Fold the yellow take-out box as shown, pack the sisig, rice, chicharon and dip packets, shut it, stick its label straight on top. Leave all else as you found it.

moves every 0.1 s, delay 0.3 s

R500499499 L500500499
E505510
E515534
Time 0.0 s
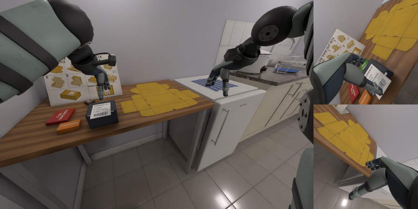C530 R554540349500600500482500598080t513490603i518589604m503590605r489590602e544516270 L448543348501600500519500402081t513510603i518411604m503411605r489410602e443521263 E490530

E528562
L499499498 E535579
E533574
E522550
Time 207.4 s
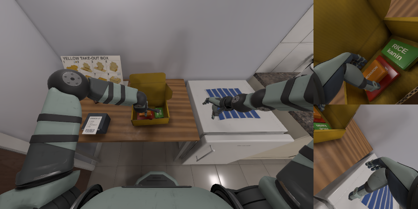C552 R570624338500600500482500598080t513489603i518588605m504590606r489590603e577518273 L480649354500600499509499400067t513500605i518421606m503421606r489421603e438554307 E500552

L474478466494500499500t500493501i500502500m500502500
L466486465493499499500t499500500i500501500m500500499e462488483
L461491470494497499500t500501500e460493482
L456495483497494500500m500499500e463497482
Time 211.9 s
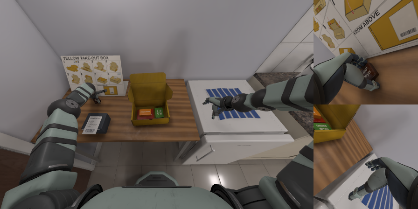C552 R570624338500600500482500598080t513489603i518588605m504590606r489590603e577518273 L382660386500600499566500425064t513499605i518422606m503422605r489421603e416583305 E500552

Lt500497500i500503500m500505500r500504500
hold
Lm500505500r500504500
Lt500497500i500503500m500505500r500504500
Lt500497500m500505500r500504500
Lt500497500i500503500m500505500r500504500
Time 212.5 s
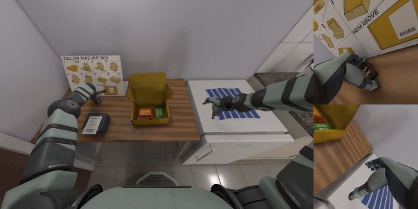C552 R570624338500600500482500598080t513489603i518588605m504590606r489590603e577518273 L382660386500600500566500425060t513497605i518424606m503425605r489424603e416583305 E500552

Lt500497500i500503500m500505500r500504500
Lt500497500i500503500m500505500r500505500
Lt500497500i500503500m500505500r500505500
Lt500497500i500503500m500505500r500505500
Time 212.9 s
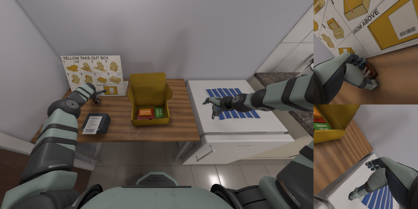C552 R570624338500600500482500598080t513489603i518588605m504590606r489590603e577518273 L382660386500600500566500425051t513493605i517428606m503432605r489430603e415583305 E500552

Lt500501500i500503500m500501500r500505500
Li500504500r500506500
Li500505500m500499500r500506499
Li500505500r500501499
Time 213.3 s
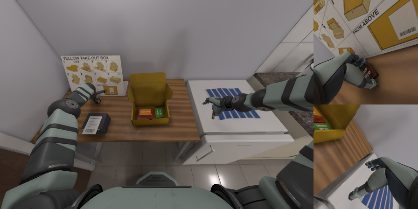C552 R570624338500600500482500598080t513489603i518588605m504590606r489590603e577518273 L382660386500600500566500425046t513492605i517431606m503437606r489436603e415583305 E500552

Lt499500500i500506500
Li500506500
Li500507500
Lt500498500i500503500m500501500
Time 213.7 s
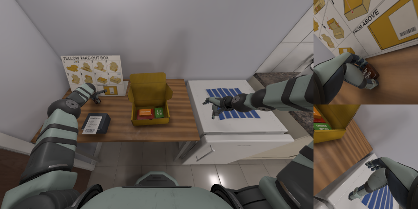C552 R570624338500600500482500598080t513489603i518588605m504590606r489590603e577518273 L382660386500600500566500425045t513493605i517435606m503436606r489439602e415583305 E500552

Lt501493500i500504499m500502500
Lt501488499i500506498m500504499
Lt501487499i500507498r500501500
Lt501487499i500509498m500504499
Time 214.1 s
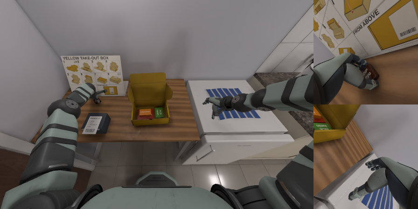C552 R570624338500600500482500598080t513489603i518588605m504590606r489590603e577518273 L382660386500600500566500425044t512494605i517439606m503436606r489439602e415583305 E500552

Li500510498m500504499
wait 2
L500498498
L500493498
L500485498
L501475498
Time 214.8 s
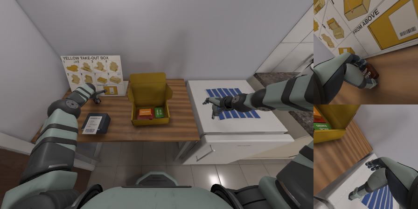C552 R570624338500600500482500598080t513489603i518588605m504590606r489590603e577518273 L382660386500600500566500425040t513491605i518439605m503439605r489439602e415583305 E500552

L501469498
L500479498500499500500
L500492498
hold
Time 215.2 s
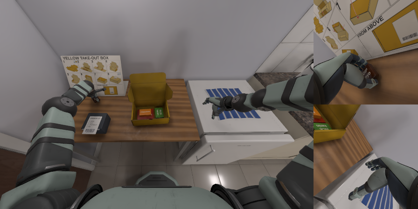C552 R570624338500600500482500598080t513489603i518588605m504590606r489590603e577518273 L382654386500600500566500425040t513491605i518439605m503439605r489439602e414578304 E500552

hold
L515494487
L530488475500501500500e479469485
L537485469500504499500
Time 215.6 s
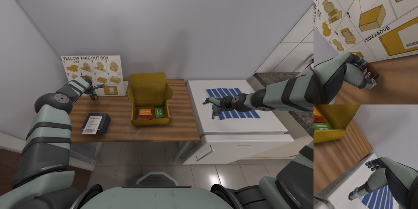C552 R570624338500600500482500598080t513489603i518588605m504590606r489590603e577518273 L382649386500600500567500425040t513491605i518439605m503439605r489439602e414574304 E500552

L540488467499509499500
L543491467497511499500
L544492467497512499500
L544492467497513498500
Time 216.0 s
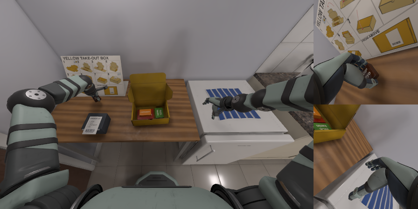C552 R570624338500600500482500598080t513489603i518588605m504590606r489590603e577518273 L395645377500600500563500422040t513491605i518439605m503439605r489439602e404561296 E500552

L543492467497513498500
L543491467497513499500
L544491467497513499500
L545492468497513498500e503491497
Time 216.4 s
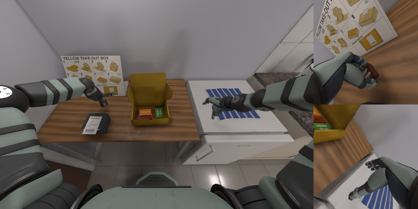C552 R570624338500600500482500598080t513489603i518588605m504590606r489590603e577518273 L413641363501600496547496412040t513491605i518439605m503439605r489439602e400553290 E500552

L545492470498513498500e505493500
L545492472498513499500e511491504
L548493474498513499500e518490508
L549495479498511499500
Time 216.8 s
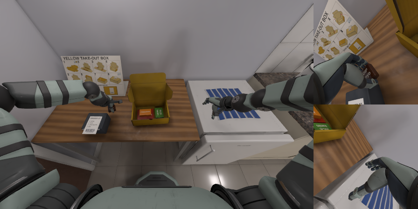C552 R570624338500600500482500598080t513489603i518588605m504590606r489590603e577518274 L430638351501600493531493405040t513491605i518439605m503439605r489439602e401549288 E500552

L550495486500507499500
L551497495502504499500
L552498504503502500500
L552499510503500500500
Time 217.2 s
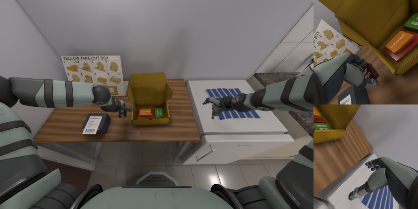C552 R570624338500600500482500598080t513489603i518588605m504590606r489590603e577518274 L454635339501600490512490401040t513491605i518439605m503439605r489439602e412543293 E500552

L552500514504500500500e550507517
L550501516504500500500
L549502518503500500500
L545504520503500500500
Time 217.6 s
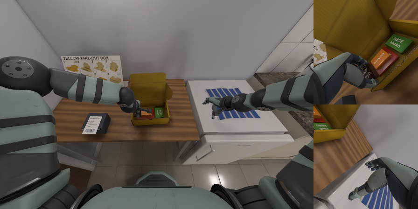C552 R570624338500600500482500598080t513489603i518588605m504590606r489590603e576518274 L477634342500600494509494401040t513491605i518439605m503439605r489439602e434543301 E500552

L540509521503500500500
L526522518
L510539513
L500537508
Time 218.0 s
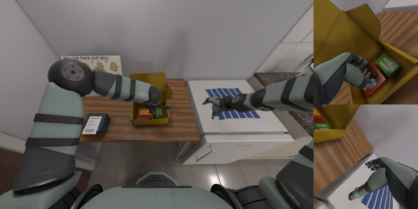C552 R570624338500600500482500598080t513489603i518588605m504590606r489590603e576518274 L498636351500600499509499400040t513491605i518439605m503439605r489439602e454549305 E500552

L498521502
L498509499
L499506498m501502500r500502500
L499505498t500494500i500504500m500501500r500501500
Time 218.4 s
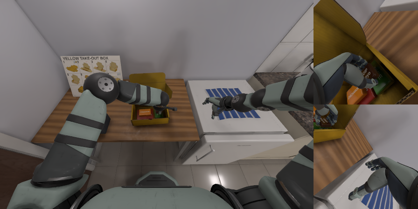C552 R570624338500600500482500598080t513489603i518588605m504590606r489590603e576518273 L503650356500600499509499400040t513491605i518439605m503439605r489439602e459559307 E500552

Lt500501500i500499500m499500500r500499500
Lm500499500
Li500499500m500499500r500498500
Lt501500500i500499500m500499500
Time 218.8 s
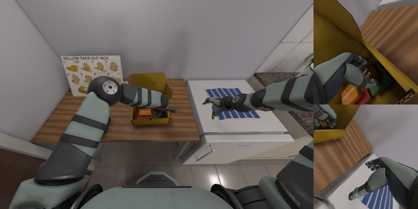C552 R570624338500600500482500598080t513489603i518588605m504590606r489590603e576518274 L503653356500600500509500400041t513492605i518439606m503439605r489439602e459561308 E500552

Lt500501500i500498500m500498500r500498500
Lt500505500i500493500m500494500r500494500
Lt500508500i500485500m500488500r500488500
Li499482499m500489500r500488500
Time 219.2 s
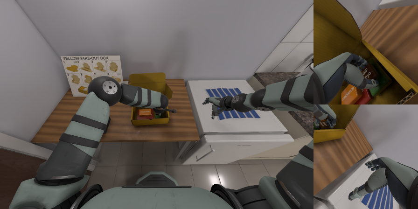C552 R570624338500600500482500598080t513489603i518588605m504590606r489590603e576518274 L503653356500600500509500400044t513494605i518438606m503438605r489438602e459561308 E500552

Lt500502500i499485498m500492500
Lt500498500i500496499m500495500
Lt500497500i500503500
Lt500497500i500505501m501497500
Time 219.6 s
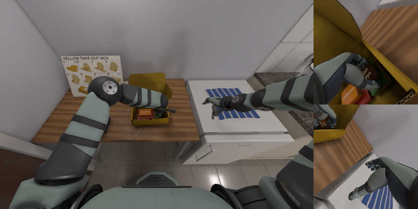C552 R570624338500600500482500598080t513489603i518588605m504590606r489590603e576518274 L502653356500600500509500400062t513501605i518425606m503428605r489427602e459561308 E500552

hold
L499493499
L500483499
L499482499m500501500
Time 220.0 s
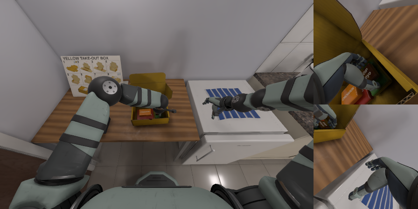C552 R570624338500600500482500598080t513489603i518588605m504590606r489590603e576518274 L502653356500600500509500400064t513499605i517422605m503423605r489424602e459561308 E500552

L499490499
hold
Lm499501500
hold
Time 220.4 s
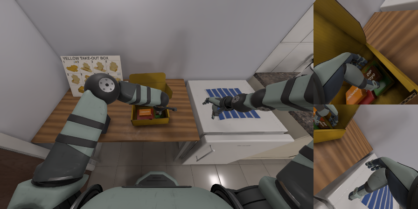C552 R570624338500600500482500598080t513489603i518588605m504590606r489590603e576518273 L503648356500600500509500400063t513498605i517424605m504422605r489424602e459557307 E500552

hold
hold
L498500499
hold
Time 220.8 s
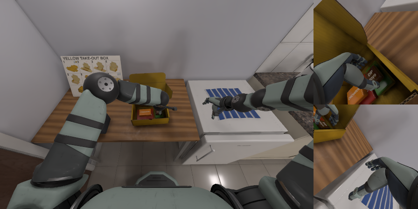C552 R570624338500600500482500598080t513489603i518588605m504590606r489590603e576518273 L503648356500600500509500400062t513498605i517424605m503424605r489424602e459557307 E500552

hold
L498496498500501500500t499501500r500501500
L497482494501504500500t499497500i500504500m500504500r500504500e489489498
L496468490501508500500t500494500i500507500m500507500r500508500e480478495
L492471487502517499500t500490500i500510500m500510500r500510500
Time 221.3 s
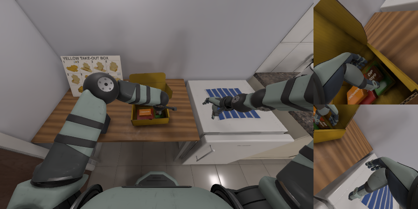C552 R570624338500600500482500598080t513489603i518588605m504590606r489590603e576518273 L502648356500600500509500400062t513498605i517424605m503424605r489424602e459557307 E500552

L488481485503525499500t500490500i500511500m500511500r500511500
L486487487503528499500t500490500i500511500m500511500r500511500
R496498500500499500500 L486488489503528498500t500490500m500505500r500505500
R481489503501496501500 L485489491503528498500t500491500i500505500m500505500r500505500
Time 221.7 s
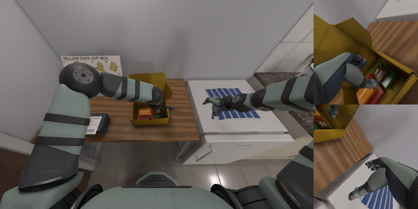C552 R570624338500600500482500598080t513489603i518588605m504590606r489590603e576518274 L499636352501600503484503401043t513489605i517434605m503434605r489434602e445547304 E500552

R464478505503493501500 L485490492504527498500t500497500i500504500m500504500
R456473505503491501500 L485490493509521494500i500501500m500501500e452511490
R454473504503490501500 L486490494514515489500t500493498i500505499m500502499
R454474505503490501500 L486492495518509484500t500498500i500501500m500501500
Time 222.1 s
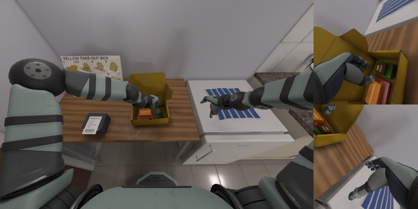C552 R562620340499600502476498597080t513489603i518588605m504590606r489590603e572516272 L494632348505600507445508417025t513479605i517442605m503441605r489442602e425544300 E500552

R456474506503491501500 L485492495520505482500t500499500
R456475506503491501500 L483492495521503481500
R456475506503490501500 L483491495521501481500
R456476506503490502500 L485492495521494484500
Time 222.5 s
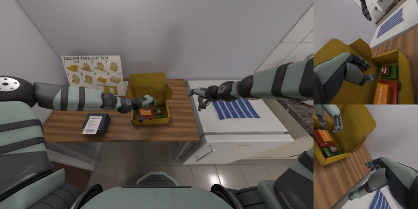C552 R543608342497600506462493592080t513489603i518588605m504590606r489590603e564512268 L489628346528591529438541433021t513477604i517444605m503443605r489443602e403556294 E500552

R456476506503491502500 L489494494520487487500
R457478507503491501500 L491496494519482489500
R458479509502493501500 L492496496517481489500
R459479516498501499500 L497497506514484491500e521554508
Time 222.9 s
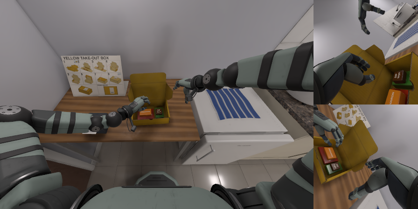C552 R523598345494599509449489585080t513489603i518588605m504590606r489590603e556510266 L483623345544569558457573446022t513478605i517444605m503443605r489443602e392577288 E500552

R461479524494509496500 L505496517510488493500e522542507
R463483530492511496500 L515495531506493496500e521525509
R465488533493510497500 L521495539e520507513
R469495537497508498500 L516497526
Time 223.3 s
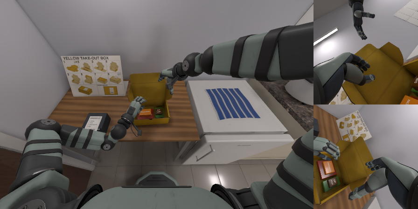C552 R504588353497600506449493586080t513489603i518588605m504590606r489590603e543512269 L480621349535549580480587455022t513478605i517444605m503443605r489443602e399599292 E500552

R474502536500505499500 L508498508
R485512520
R496520502e500510513 L501498497
R502514496501500501500
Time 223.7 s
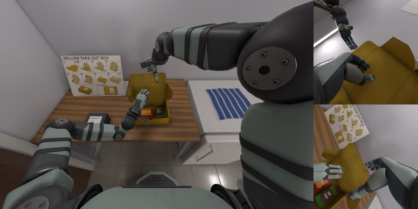C552 R491586366501600499459501591080t513489603i518588605m504590606r489590603e534519277 L486620360534547581482588456022t513478605i517444605m503443605r489443602e404600294 E500552

R503504497
hold
hold
hold
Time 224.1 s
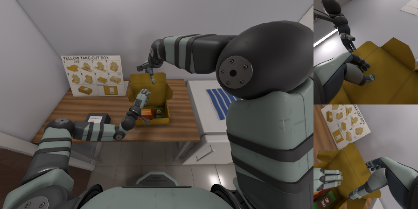C552 R488593369500600500460500592080t513489603i518588605m504590606r489590603e531524284 L486620360534547581482588457022t513478605i517444605m503443605r489443602e405600295 E500552

hold
L502499498
L503499498
hold
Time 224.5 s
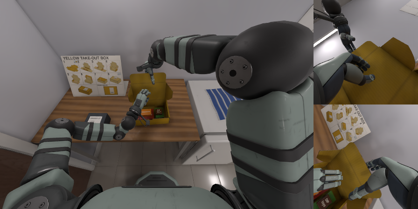C552 R488593369500600500460500592080t513489603i518588605m504590606r489590603e531524284 L486620360534547581482588457022t513478605i517444605m503443605r489443602e405600295 E500552

hold
hold
R501501496 L505498505
R501502493 L510497512
R502502492 L512496514
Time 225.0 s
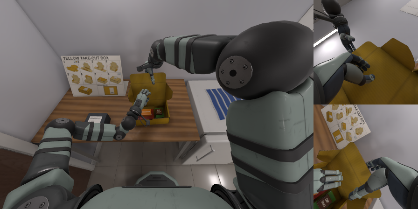C552 R488593369500600500460500592080t513489603i518588605m504590606r489590603e531524284 L486620360534547581482588457022t513478605i517444605m503443605r489443602e405601295 E500552

R502502492 L510496513
R502500491 L506497508
R501500490e505497498
R502503484505498502500e512492495 L501498499
